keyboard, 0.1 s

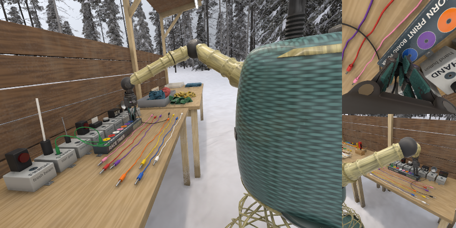R -294 298 1129, -4 99 16, -97 0 -23, 12. Base. Camera 368, -2 26 97, 100 9 0

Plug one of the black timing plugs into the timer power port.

> r10 x12
